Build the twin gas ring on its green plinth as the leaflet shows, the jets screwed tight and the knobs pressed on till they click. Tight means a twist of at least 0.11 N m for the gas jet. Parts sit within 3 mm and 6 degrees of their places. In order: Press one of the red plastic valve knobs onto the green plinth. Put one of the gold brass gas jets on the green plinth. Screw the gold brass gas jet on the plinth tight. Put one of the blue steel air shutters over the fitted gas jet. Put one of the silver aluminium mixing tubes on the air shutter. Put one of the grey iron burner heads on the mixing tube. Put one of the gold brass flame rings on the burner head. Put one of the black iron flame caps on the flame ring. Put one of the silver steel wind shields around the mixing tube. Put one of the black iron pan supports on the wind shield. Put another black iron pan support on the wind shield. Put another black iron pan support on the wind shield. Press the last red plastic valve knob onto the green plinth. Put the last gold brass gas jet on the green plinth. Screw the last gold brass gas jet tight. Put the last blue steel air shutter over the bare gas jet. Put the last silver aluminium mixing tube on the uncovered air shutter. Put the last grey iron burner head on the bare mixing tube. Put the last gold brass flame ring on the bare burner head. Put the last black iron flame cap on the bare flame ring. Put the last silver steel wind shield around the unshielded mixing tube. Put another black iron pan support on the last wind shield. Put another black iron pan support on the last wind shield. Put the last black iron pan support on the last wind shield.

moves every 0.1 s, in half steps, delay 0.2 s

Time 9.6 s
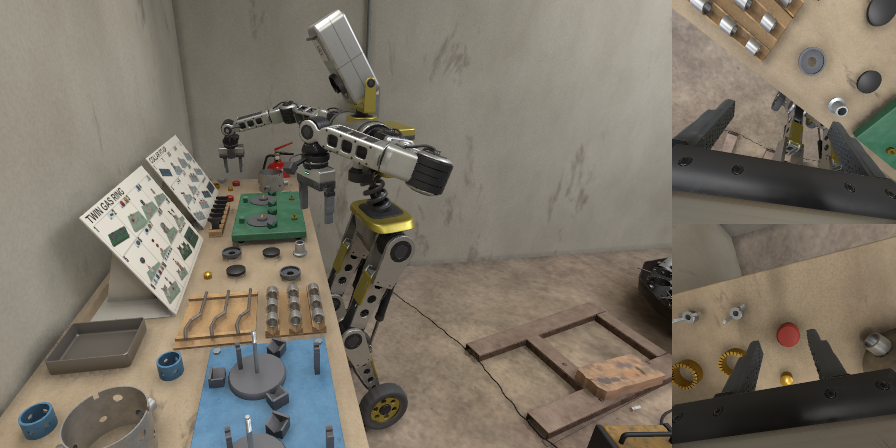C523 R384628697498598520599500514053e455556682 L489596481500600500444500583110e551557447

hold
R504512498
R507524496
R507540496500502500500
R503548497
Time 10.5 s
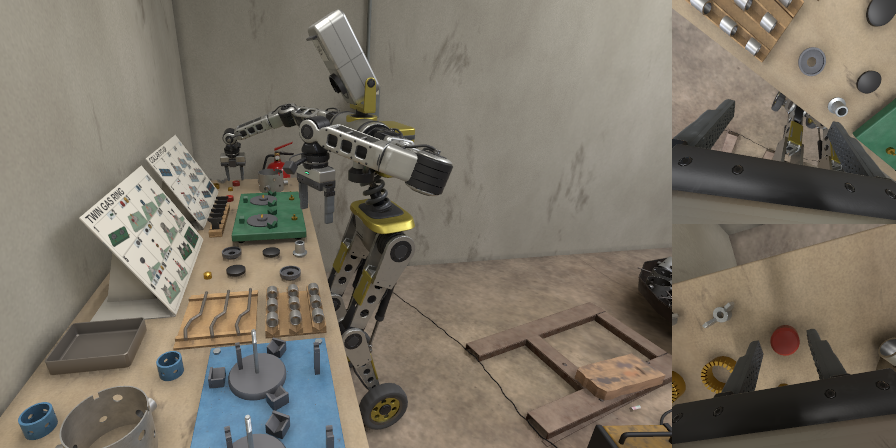C523 R385637696497598521599500513053e454560681 L489596481500600500444500583110e551557447

hold
R500504500
R500502500500498500460
R500500500500498500460
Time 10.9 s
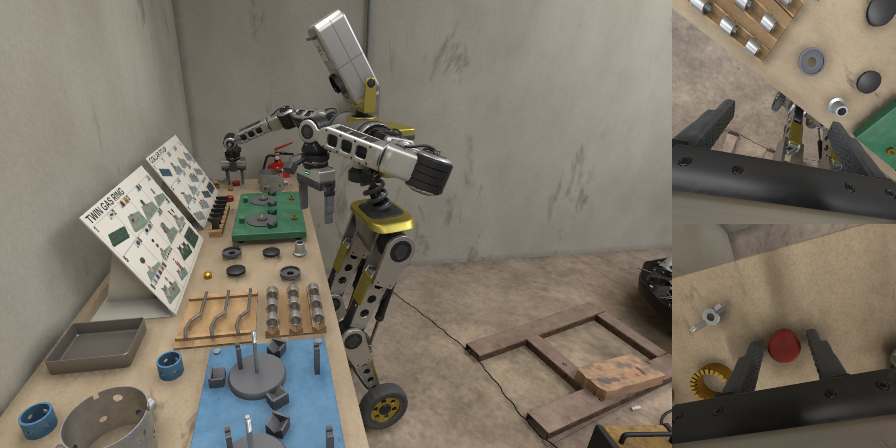C523 R385642696497598520599500514053e453561680 L489596481500600500444500583110e551557447

R500500500500500500462
hold
hold
hold
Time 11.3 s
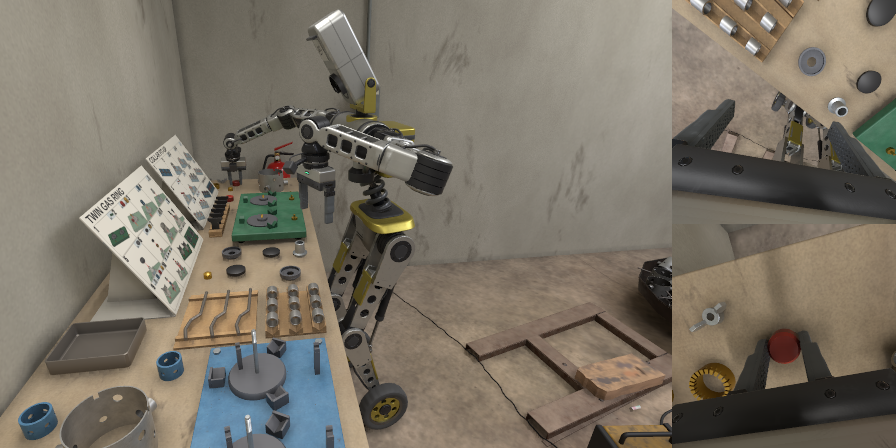C523 R385642696497598520599500514035e453561680 L489596481500600500444500583110e551557447

R500484500
R501466499
R503442497
R507426490500498500500
R519420468500494500500
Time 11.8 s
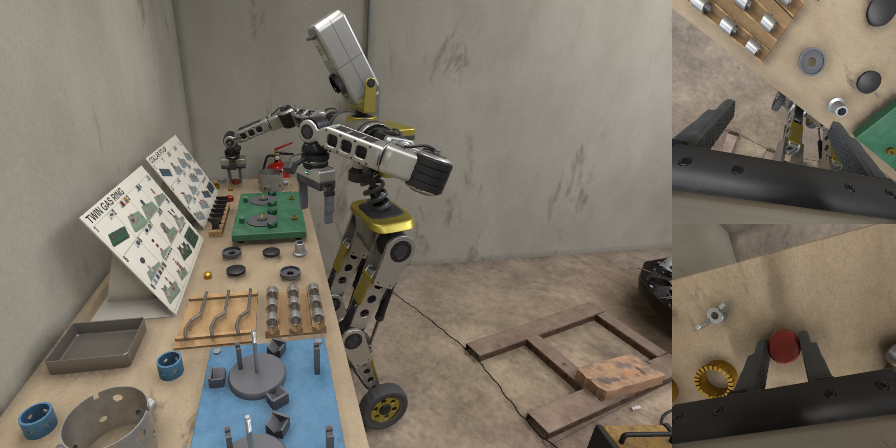C523 R385639696497598520599500514035e454560681 L489596481500600500444500583110e551557447

R534426447500490500500
R545442429500486500500
R553460418501484499500
R557476411500484497500
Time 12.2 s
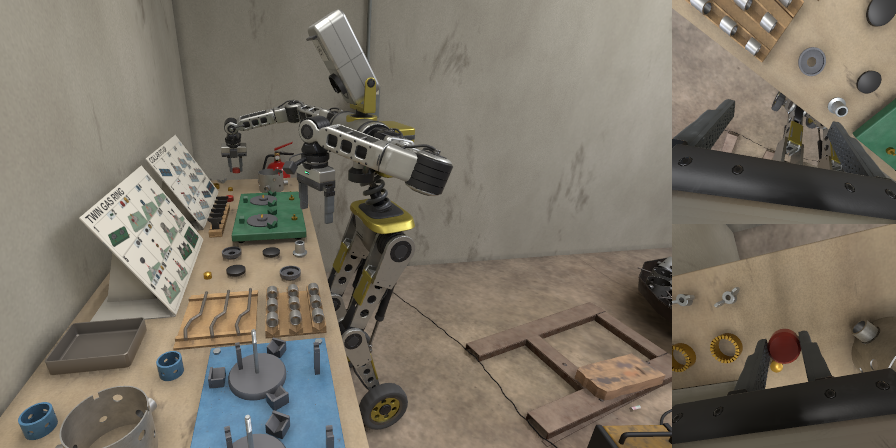C523 R389623689495598520598501518035e461556687 L489596481500600500444500583110e551557447

R557488408499484499500
R558496406499484499500
R558500406499484499500
R558502406499484499500
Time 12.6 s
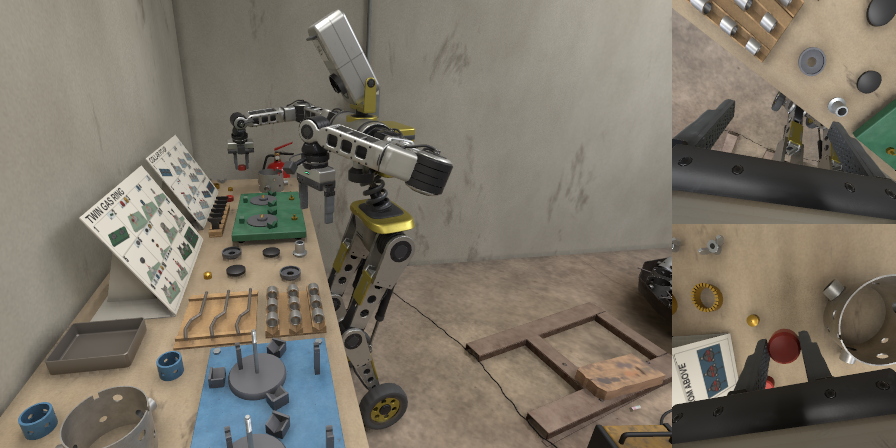C523 R400617671493598520595501530035e468557692 L489596481500600500444500583110e551557447

R558502406500484497500
R560502405500482497500e480482486
R560502405499482499500
R558502406499484499500
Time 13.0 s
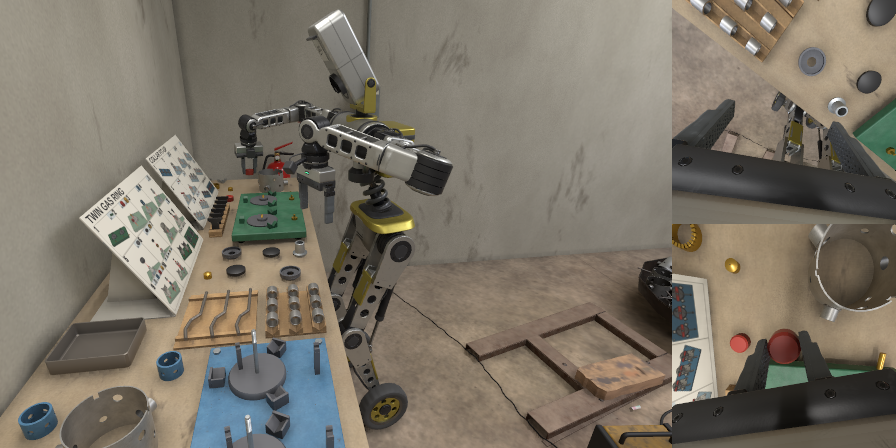C523 R412616651491598519591501541035e468557692 L489596481500600500444500583110e551557447

R560504408499484499500
R558502406499484499500
R558500406499484499500
R558500406499482499500e439466434
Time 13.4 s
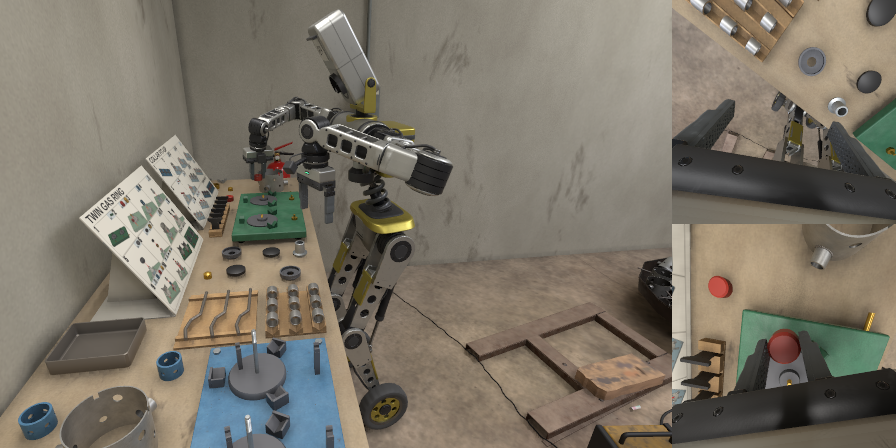C523 R425616631488598518585501552035e461553686 L489596481500600500444500583110e551557447

R558500406499482499500e437466421
R558500406500484500500
R558502406499484499500
R558502406499484499500
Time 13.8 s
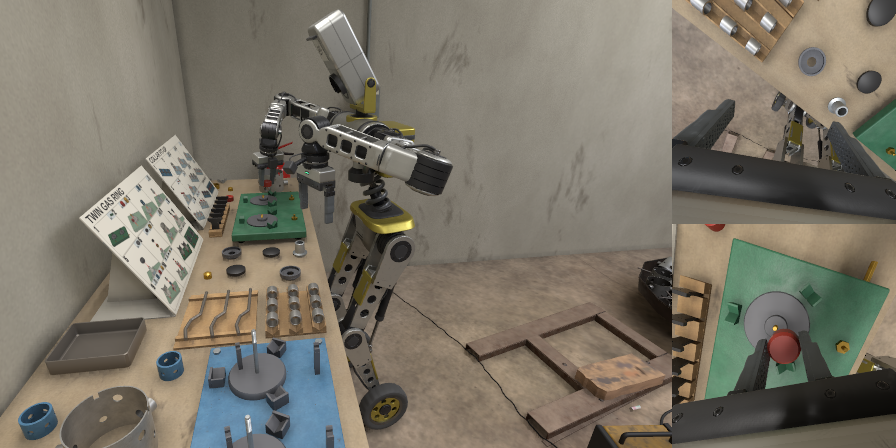C523 R437616611486598516578501563035e448546672 L489596481500600500444500583110e551557447

R558502406499484499500
R558504406499484499500e467486372
R557506408499484499500
R554512414500486500500
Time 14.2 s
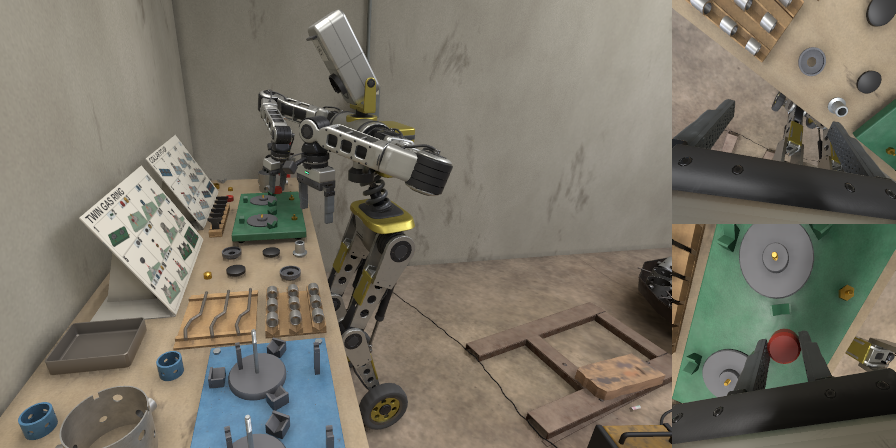C523 R450617591485598515570500571035e436543649 L489596481500600500444500583110e551557447

R549520419500488500500
R539528435499492499500
R527532454499496499500
R515532476
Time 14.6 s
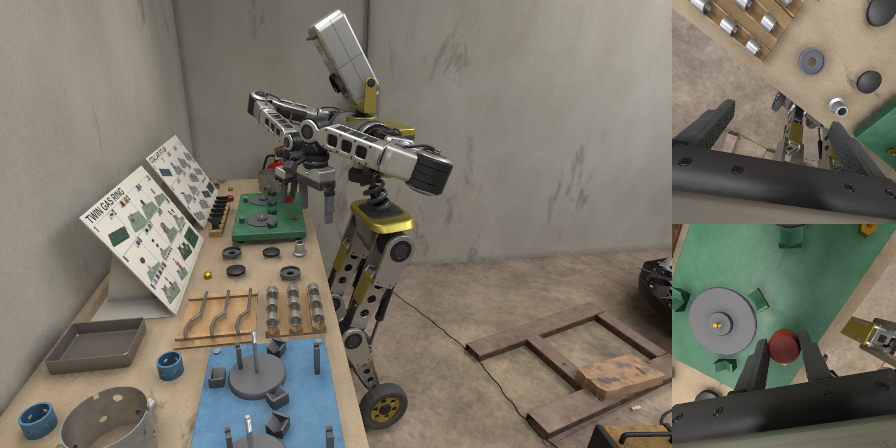C523 R461619572483598514562500578035e432543622 L489596481500600500444500583110e551557447

R505524491499498501500
R500512500
hold
R500500500
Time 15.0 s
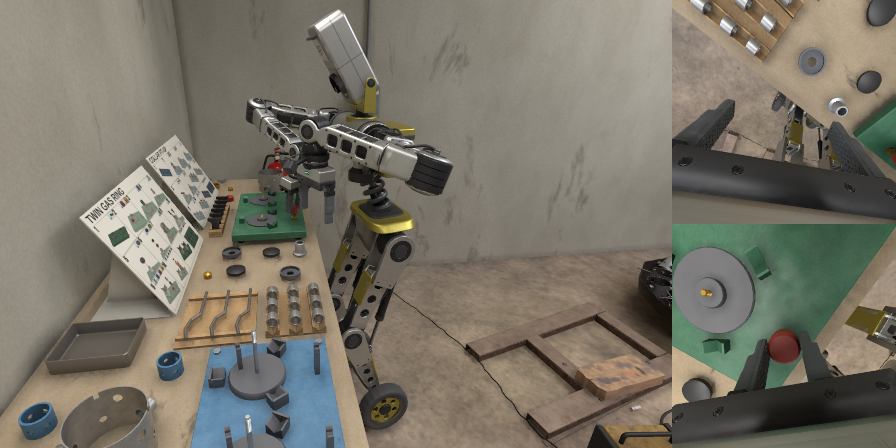C523 R465626566483598513560500580035e432547612 L489596481500600500444500583110e551557447

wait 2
R503502500
R504502501
R504506501
R501510501
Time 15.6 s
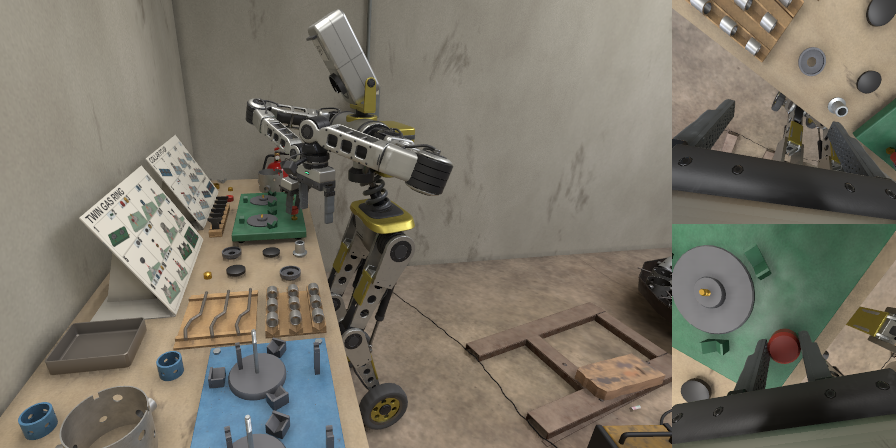C523 R465626566483598512560500580035e432548612 L489596481500600500444500583110e551557447

R500512500
R499510499
R500512500
R500512500
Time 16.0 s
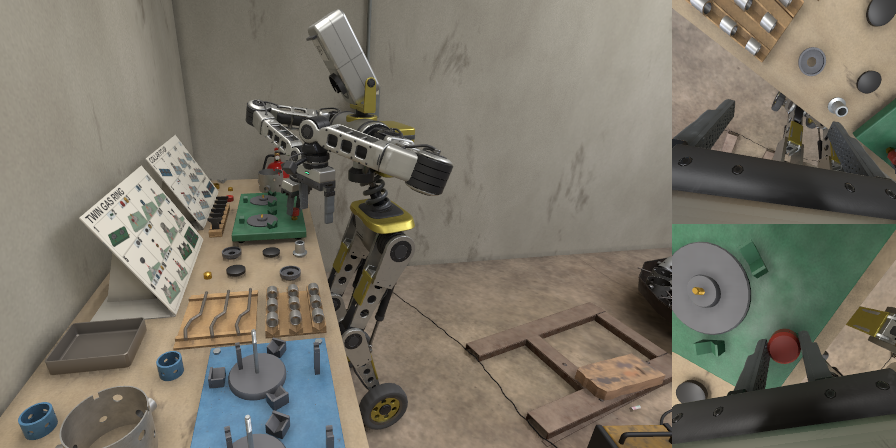C523 R466628566483598512560500580035e432549611 L489596481500600500444500583110e551557447

R500512500
R500508500
hold
hold
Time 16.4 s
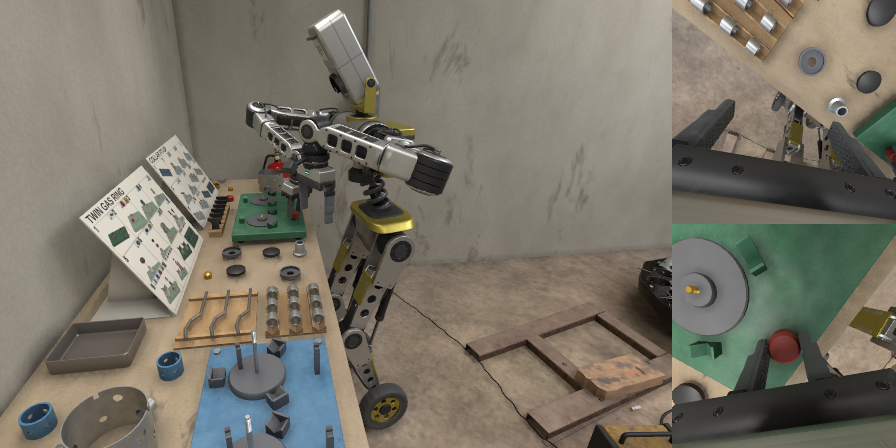C523 R466630566483598512560500580035e432550611 L489596481500600500444500583110e551557447

R499502501
R499498501
R499498501500500500500
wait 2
R499498501500500500518
hold
R500498500
hold
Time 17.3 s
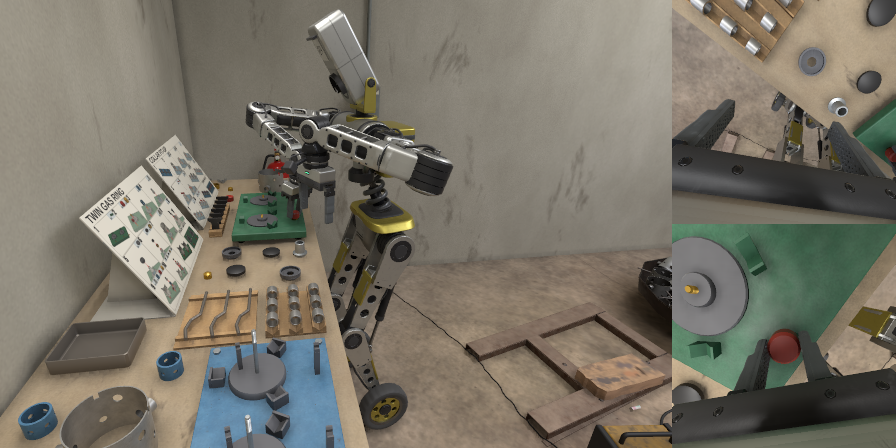C523 R466630566483598513560500580047e432550611 L489596481500600500444500583110e551557447

R500492500
R500478500
R493462507
R482452522
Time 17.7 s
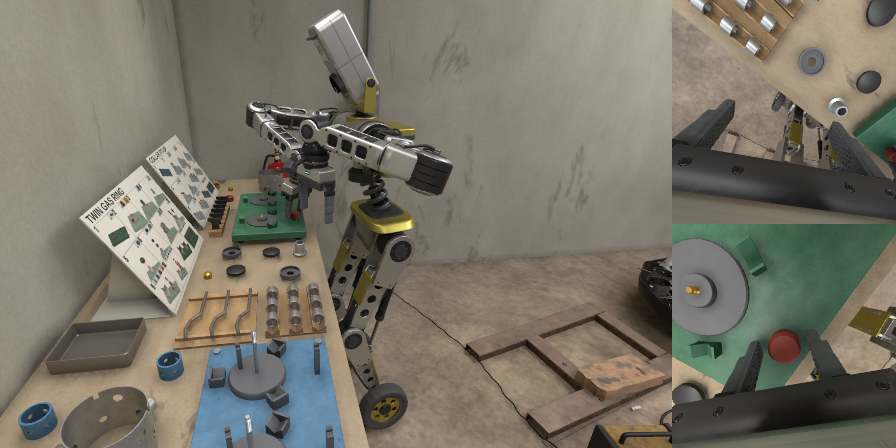C523 R466629566483598512560500580053e432550611 L489596481500600500444500583110e551557447

R466456545499500499500
R450470568e499476609
R437484581498500496489e508486629
R436492585498500496500
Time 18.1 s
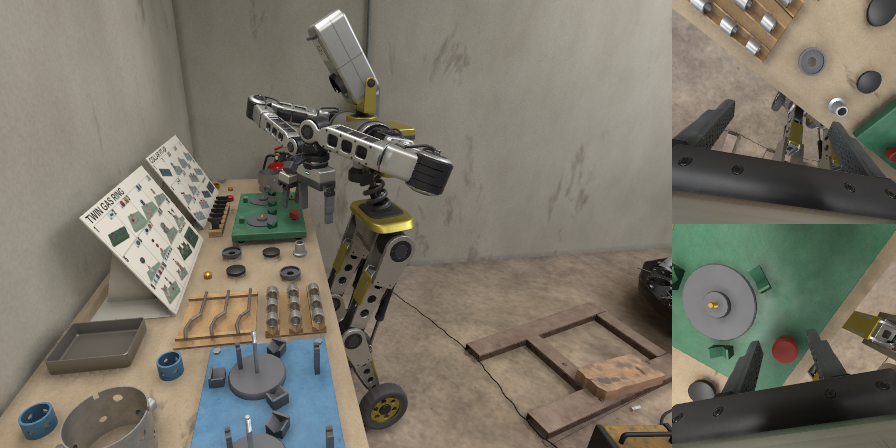C523 R463621569483598512560500580053e432544621 L489596481500600500444500583110e551557447

R434496587498500496500
R434498587497500497500
R434500584497500497500
R434502584498500496500
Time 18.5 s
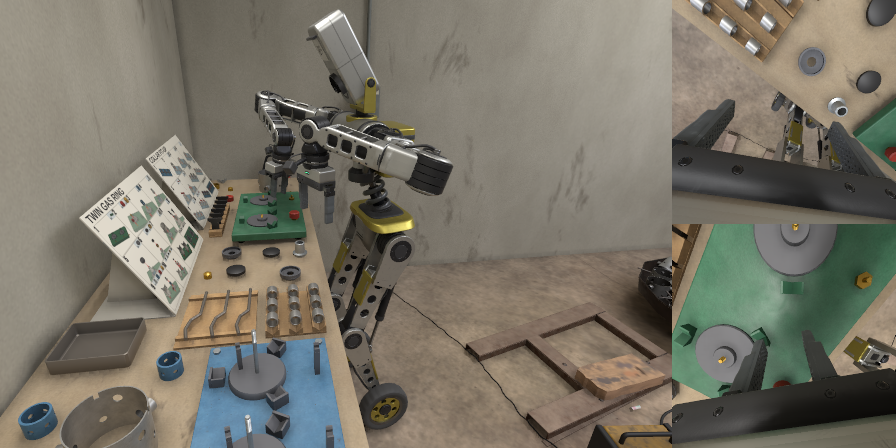C523 R448618589487599510560500580042e436544650 L489596481500600500444500583110e551557447

R434500584498500496500
R434500587498500496500e560516576
R434500587
R436500585497500497500
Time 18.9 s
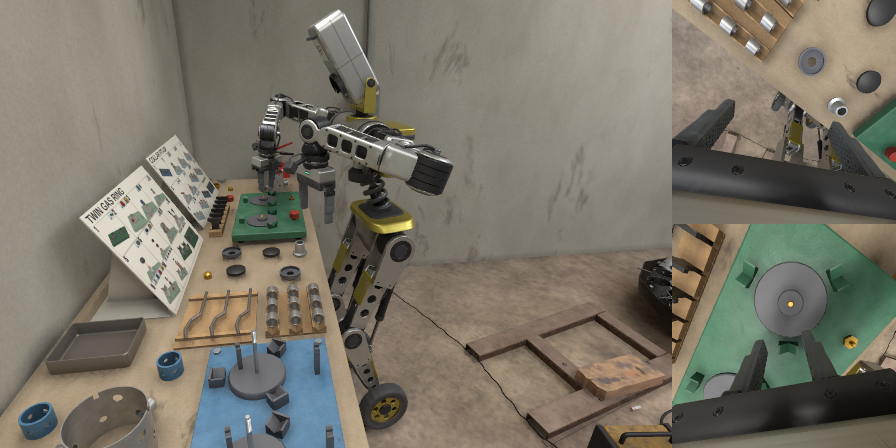C523 R434618607490599507560500580042e448549673 L489596481500600500444500583110e551557447

R436500585497500497500
R434500584498500496500
R434500584498500496500
R434500584
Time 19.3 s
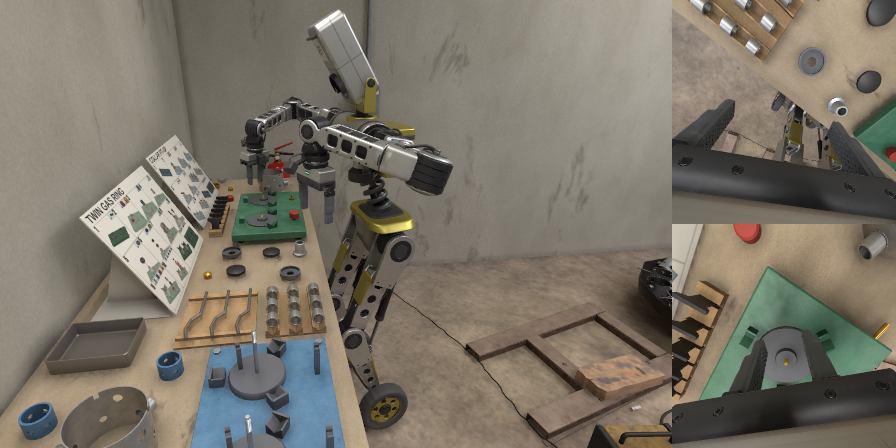C523 R421618626492600505560501580042e460553685 L489596481500600500444500583110e551557447

R436500585497500497500
R433500585
R433502585498500496500e494494494
R434506584498500496500e484490488
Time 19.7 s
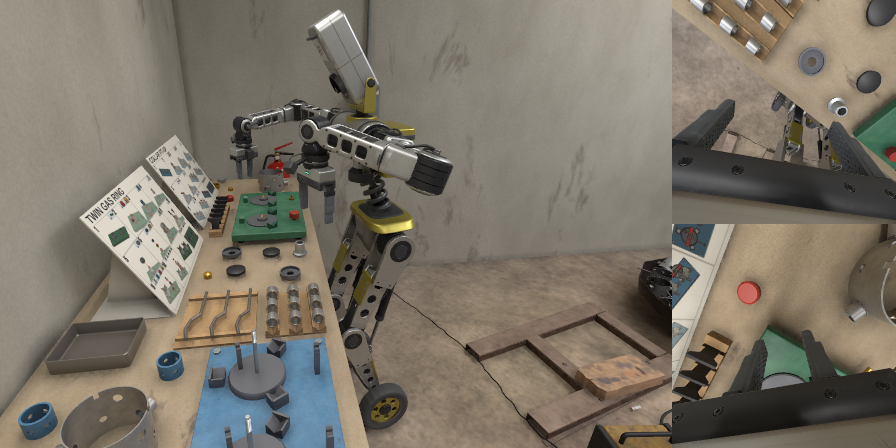C523 R407618644496600503560500580042e464556689 L489596481500600500444500583110e551557447

R436510582
R439516579499500499500
R445524567499498499500
R456530552499498499500
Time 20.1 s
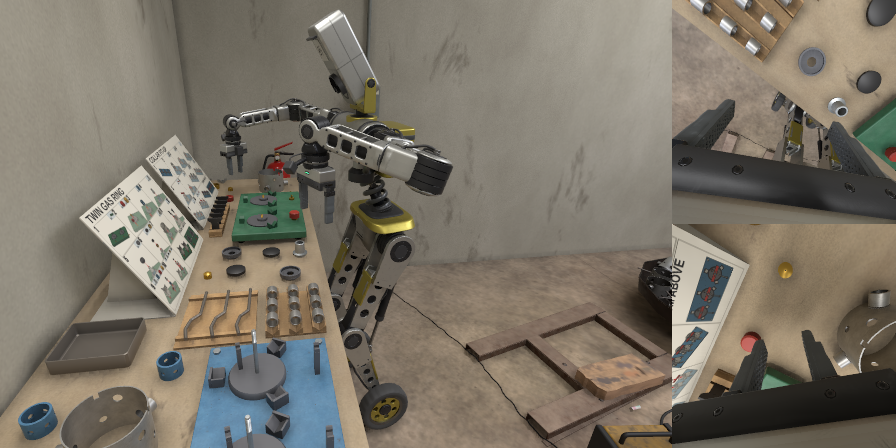C523 R393619663499600501560500580042e461555687 L489596481500600500444500583110e551557447

R470534535
R484532520
R493522507
R499510501
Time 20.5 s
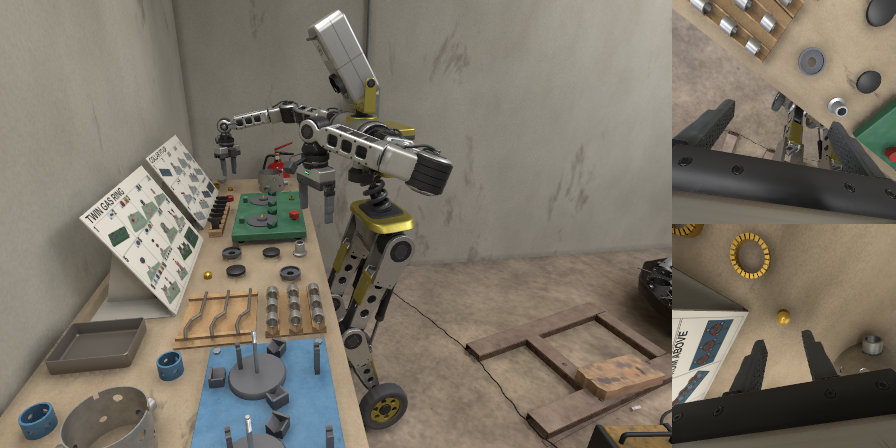C523 R383625675500600499560500580042e454556681 L489596481500600500444500583110e551557447

hold
hold
hold
R499514499
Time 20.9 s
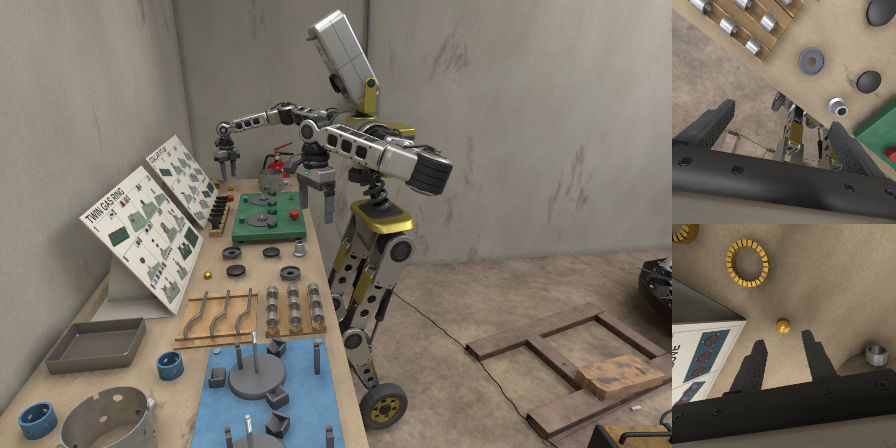C523 R383628676500600500560500580042e453557680 L489596481500600500444500583110e551557447

R500528497
R500542497 L500500500
R499548499500502500500
R500546500
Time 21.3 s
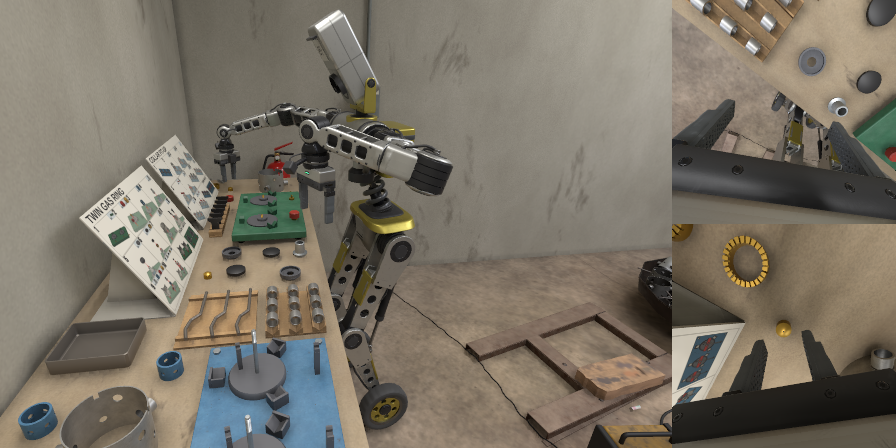C523 R383632675500600500560500580042e452558680 L489596481500600500444500583110e551557447

R501538499
R500526500
R500518500
hold
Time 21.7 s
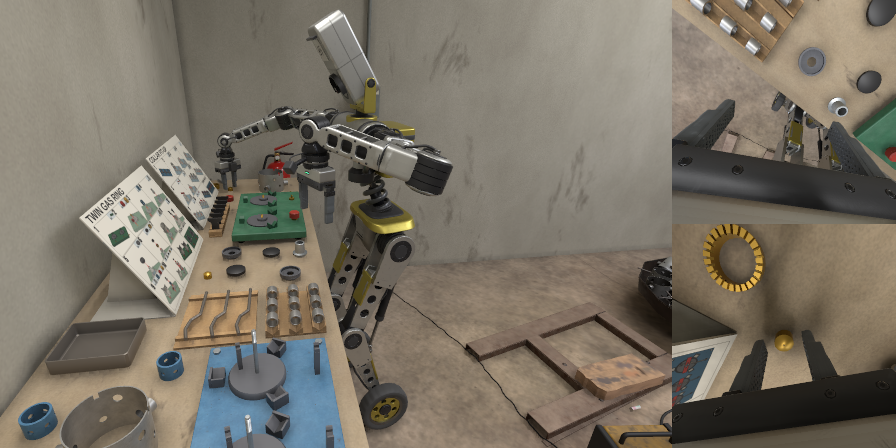C523 R383641675500600500560500580042e451562678 L489596481500600500444500583110e551557447

R500504500
R500500500500500500460
R500500500501500499460
R500500500501500499479
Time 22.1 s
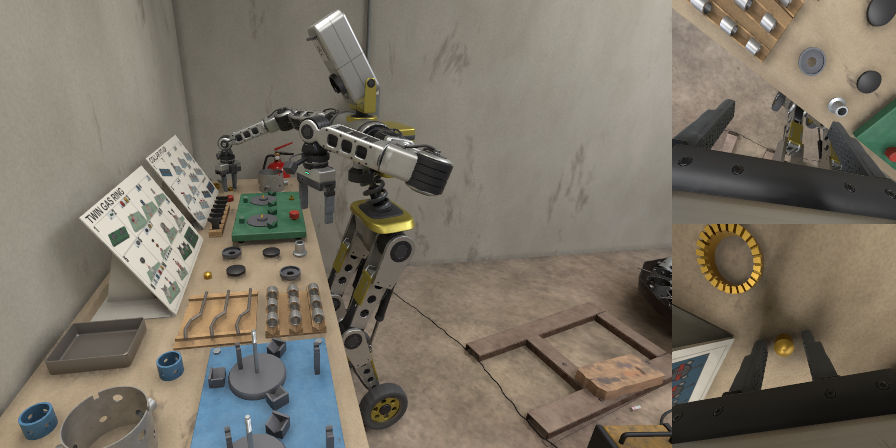C523 R382643675500600500560500580036e450563677 L489596481500600500444500583110e551557447

hold
hold
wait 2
R500484500
R501464499
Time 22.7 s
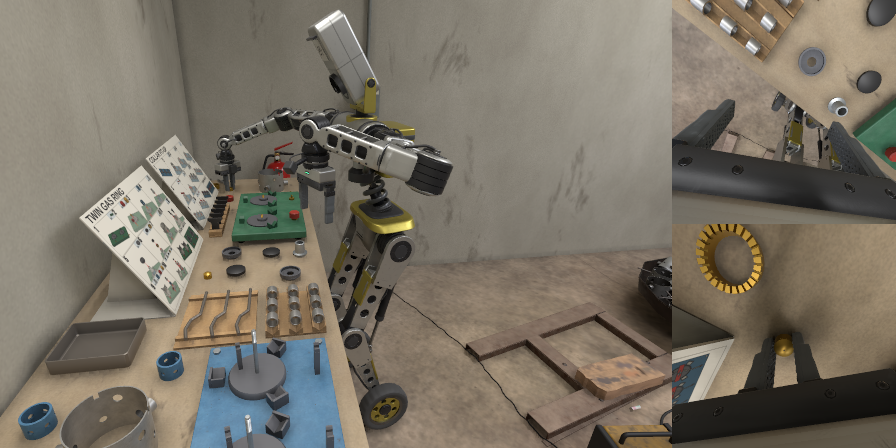C523 R382643675500600500560500580021e450563677 L489596481500600500444500583110e551557447

R503438494499498501500
R508422486e519466518
R519420460500496500500
R532428434501496499500
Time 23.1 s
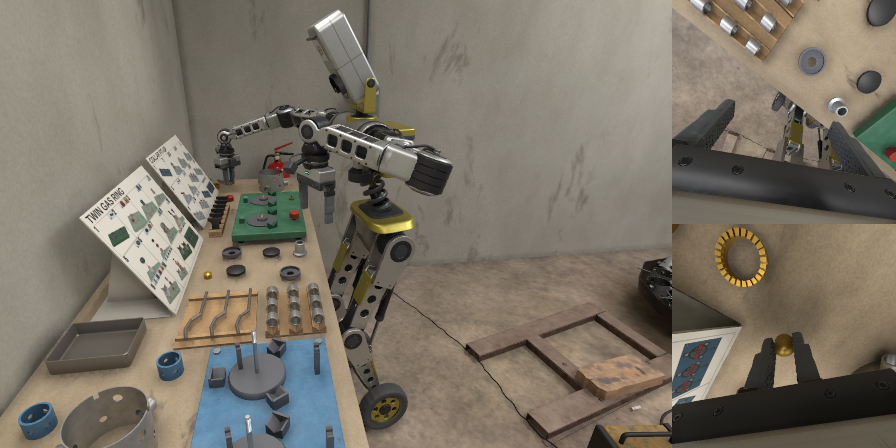C523 R383634674500600500560500580021e452560679 L489596481500600500444500583110e551557447

R544446415501494499500
R548464405499494499500
R550482401499494499500
R550492398499492499500
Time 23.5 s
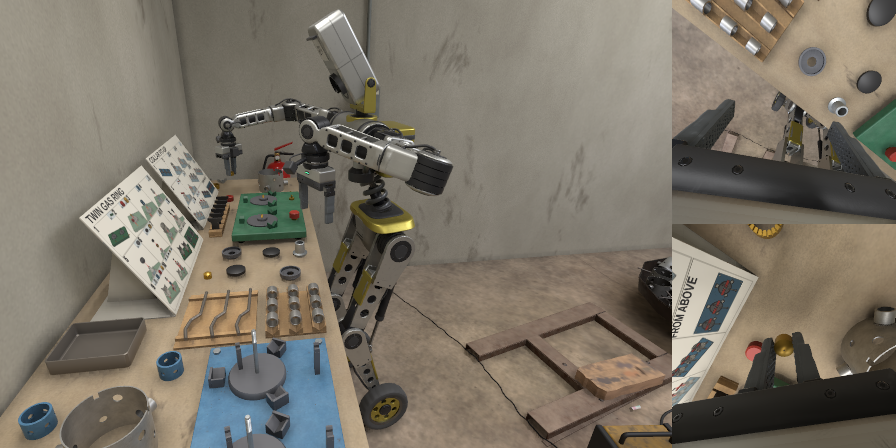C523 R390620660499600501557500582021e457554684 L489596481500600500444500583110e551557447

R549496395499492499500e488488489
R551498397499494499500e480486481
R551500397500494500500e475488477
R551502397500492500500e469486468
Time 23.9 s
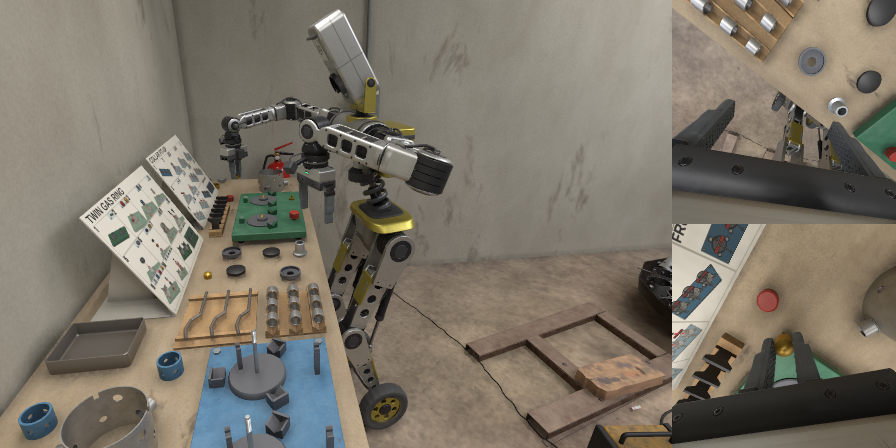C523 R401618638500600500552500585021e457553683 L489596481500600500444500583110e551557447

R551500397499492499500
R550500398499492499500
R551500400499494499500
R551500400499494499500e459484439
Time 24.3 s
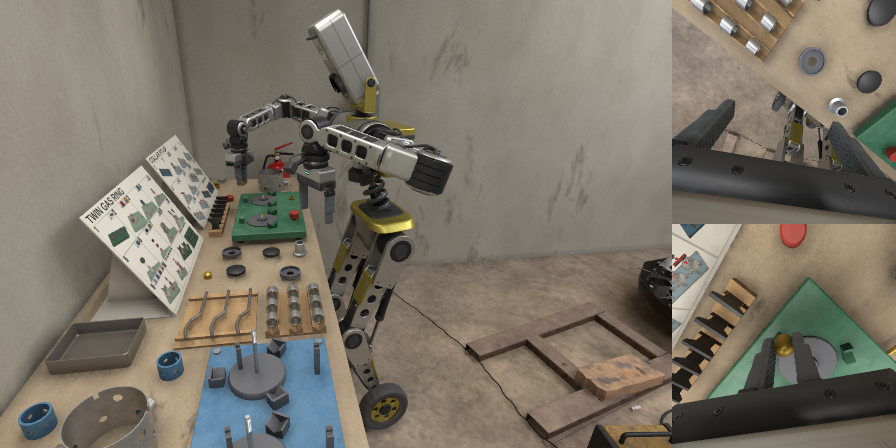C523 R412618616500600501548500588021e450550677 L489596481500600500444500583110e551557447

R551500397500492500500e457478426
R551500397500492500500
R550502398499494499500
R551504400499494499500
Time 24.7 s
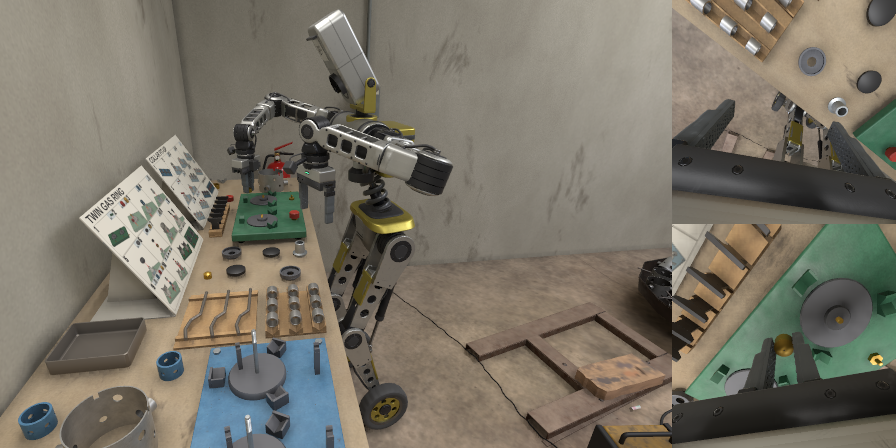C523 R423618594500600501543499590021e441546663 L489596481500600500444500583110e551557447

R548508402500494500500
R546512408500494500500e479496406
R536520424
R528524444497498500500
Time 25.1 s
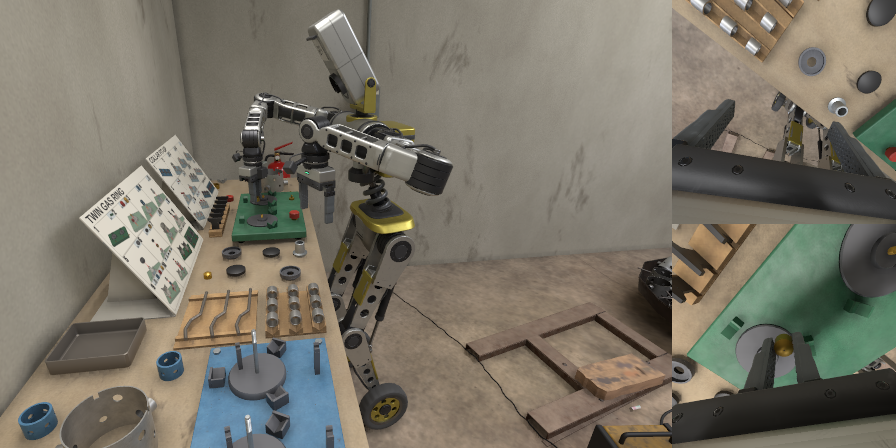C523 R433620572500600501539499592021e434545644 L489596481500600500444500583110e551557447

R517526467497498500500
R507522484
R500512497
R499504501
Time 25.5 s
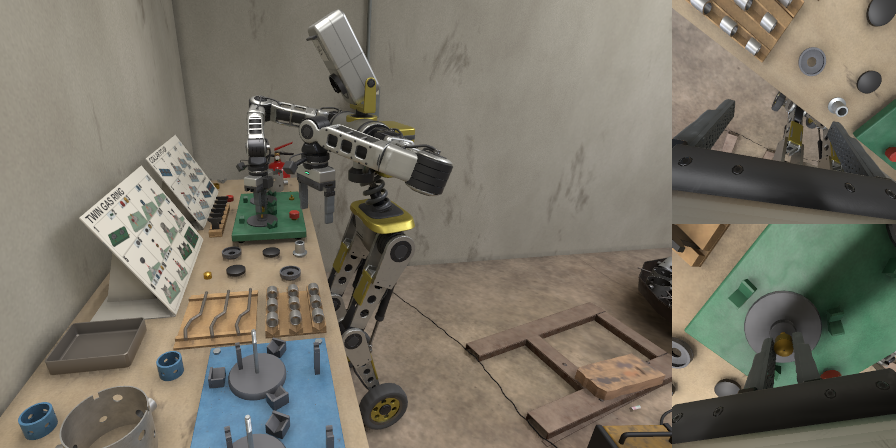C523 R438624562500600501538499593021e431547630 L489596481500600500444500583110e551557447

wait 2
R500500500
R500502500
R500506500
R500510500
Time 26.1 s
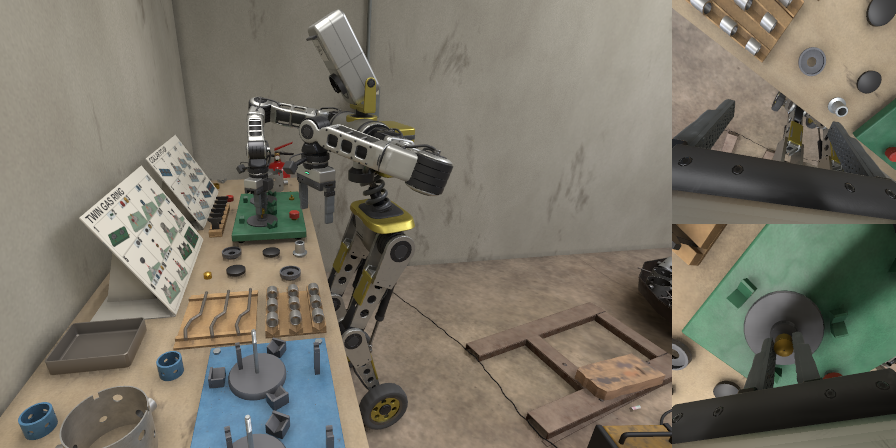C523 R438626562500600500537500593021e431548630 L489596481500600500444500583110e551557447

R500512500
R500512500
R501510501
R501508501
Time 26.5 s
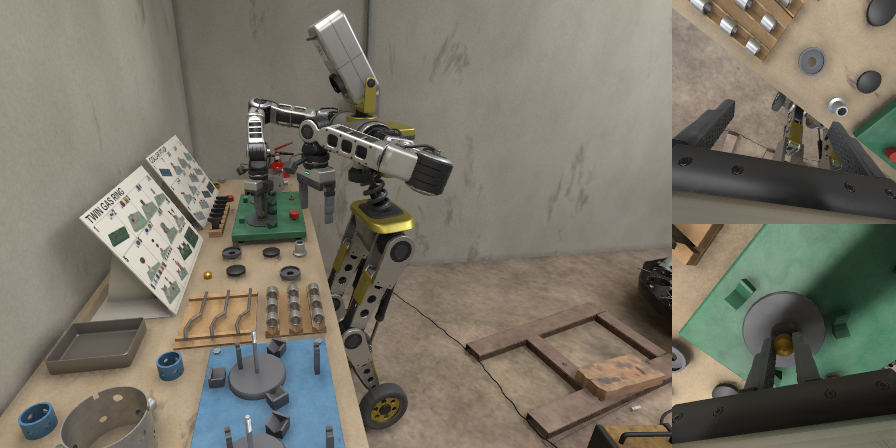C523 R438628562500600500537500593021e431549629 L489596481500600500444500583110e551557447

R500504500
R500500500
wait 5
R501500501501542501500
R501500501501582501500
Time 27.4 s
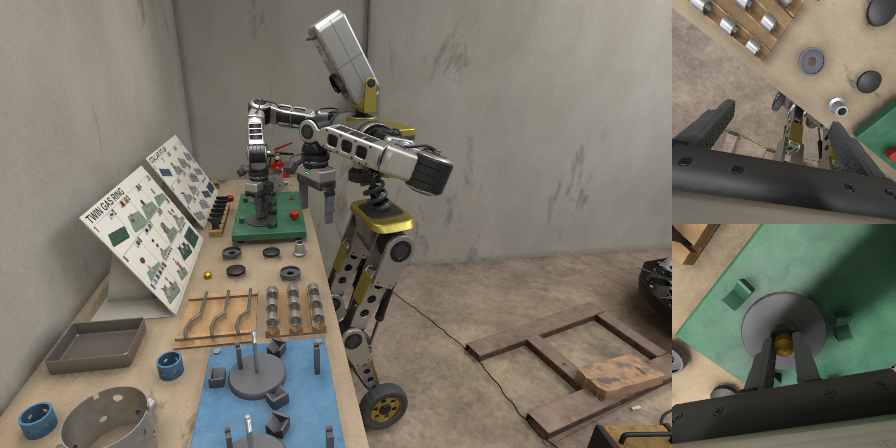C523 R439629562500600500538500593021e431549629 L489596481500600500444500583110e551557447

R500500500500598500500
R500500500500600500500e501492496
R500500500500602500500
R500500500500602500500
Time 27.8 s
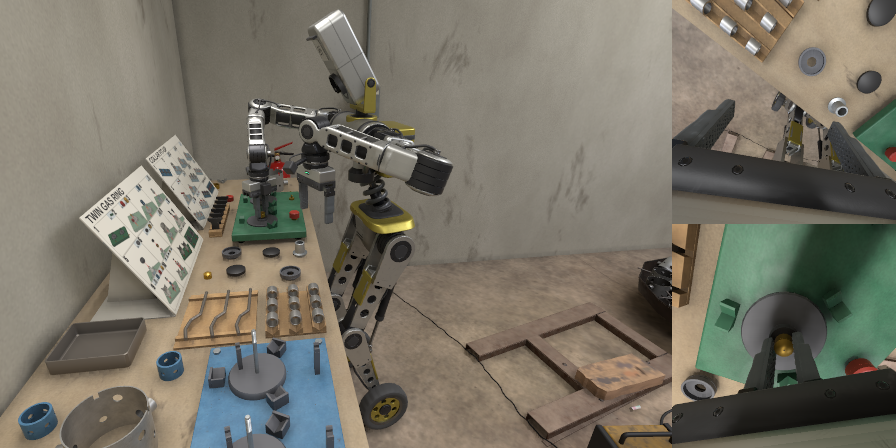C523 R439629562500600500570500572021e431549629 L489596481500600500444500583110e551557447

R500500500500600500500
R500500500501600501500
R500500500501602501500e501490496
R500500500500602500500
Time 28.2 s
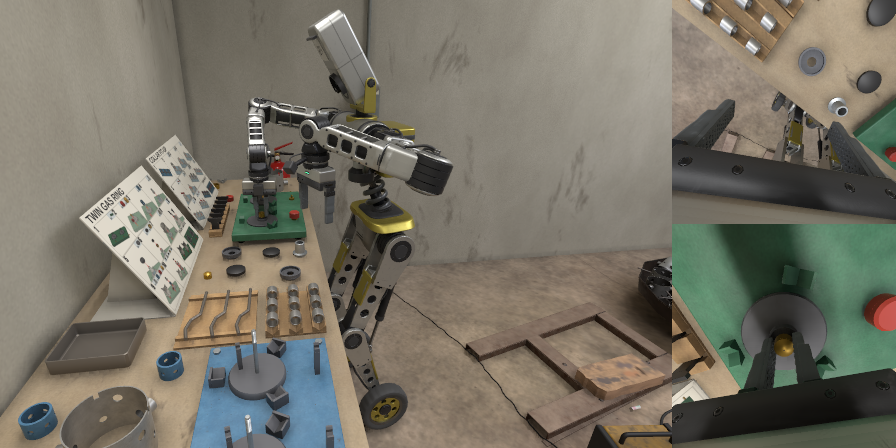C523 R439629562500600500600500496021e431548629 L489596481500600500444500583110e551557447

R500500500501600501500
R500500500501600501500
R500500500501602501500e501490499
R500500500501602501500
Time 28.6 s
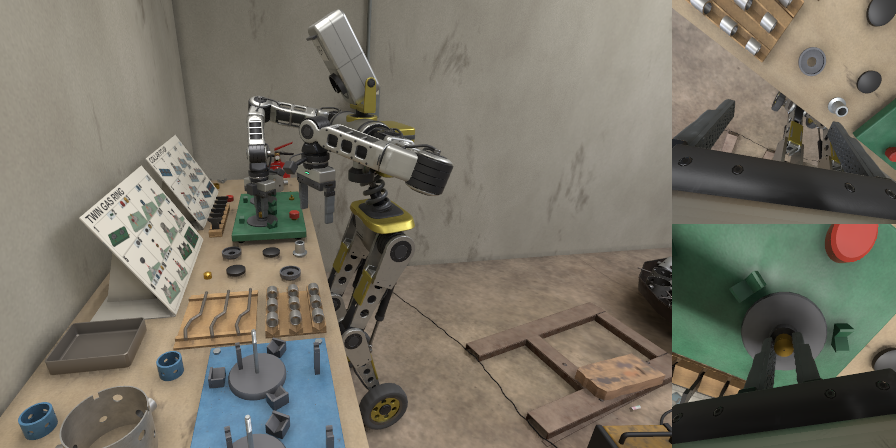C523 R439629562500600501570500429021e431547628 L489596481500600500444500583110e551557447

R499498501501600501500
R499498501501600501500e503486494
R499498501501602501500
R499498501501602501500
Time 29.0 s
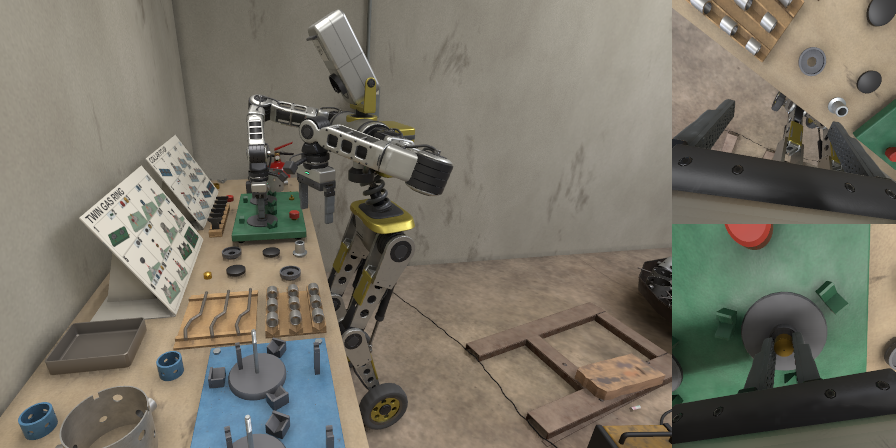C523 R439629562501600500503500400021e431546627 L489596481500600500444500583110e551557447

R499498501501600501500
R499498501503596503500
R499498501501572501500e503490494
R499498501500546500515
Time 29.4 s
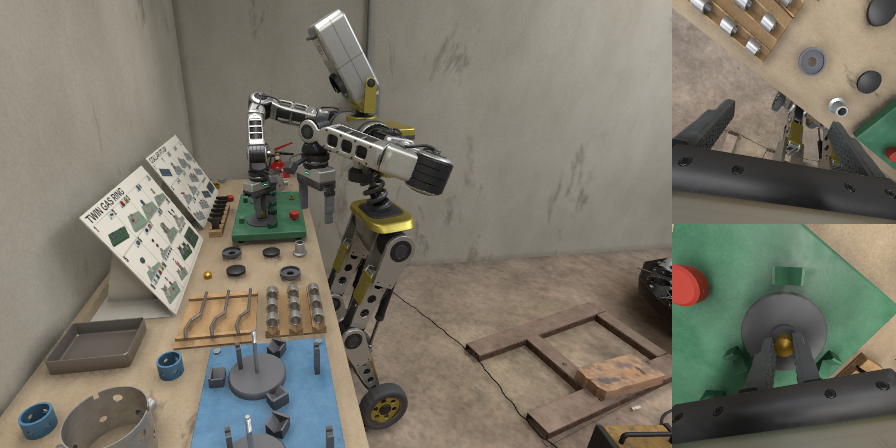C523 R439629562501600500434500425021e432544627 L489596481500600500444500583110e551557447

R499498501500522500511
hold
hold
R500500500500492500500
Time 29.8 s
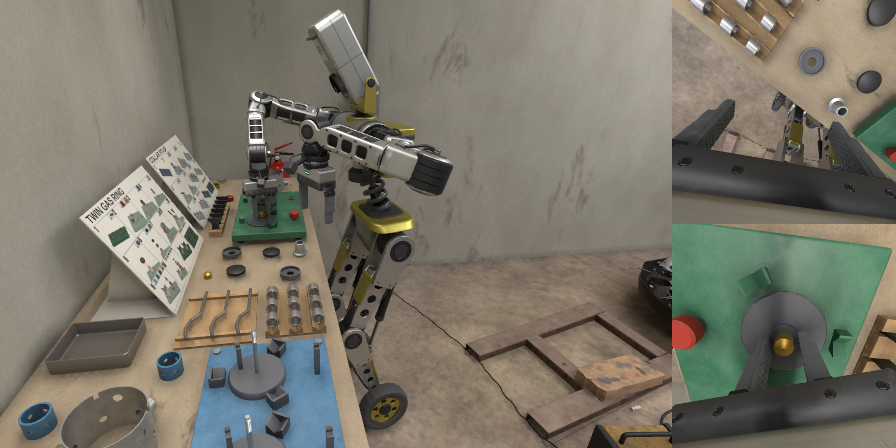C523 R439629562500600500411500455032e432542626 L489596481500600500444500583110e551557447

R500500500500456500500
R503502500500416500500
R501502501500396500500
R500500500500392500500e499504504
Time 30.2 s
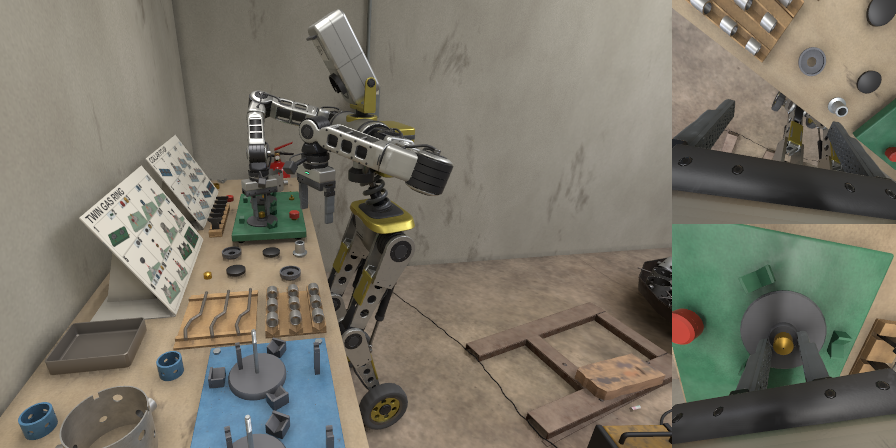C523 R438629562500600500417500444032e432543626 L489596481500600500444500583110e551557447

R499498499501392499500
R500500500501392499500
R500502500499392499500
R500500500499392499500
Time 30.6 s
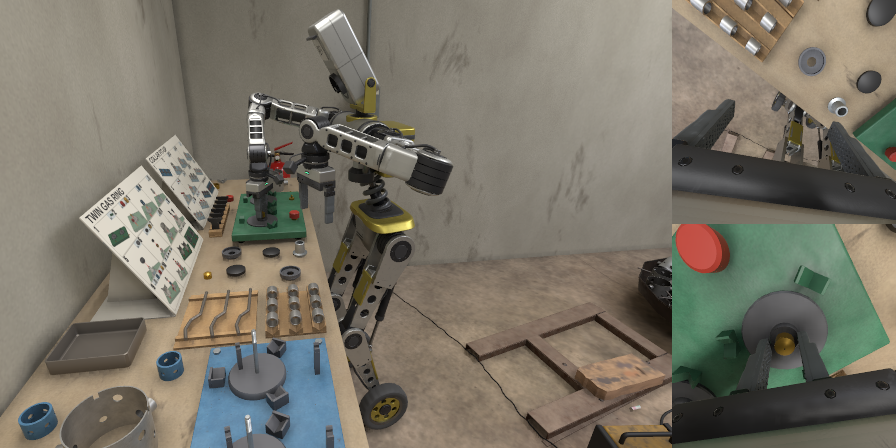C523 R439629562500600501481501402032e432544627 L489596481500600500444500583110e551557447

R500500500500392500500e500502500
R500500500500392500500
R500500500500392500500
R500500500499392499500
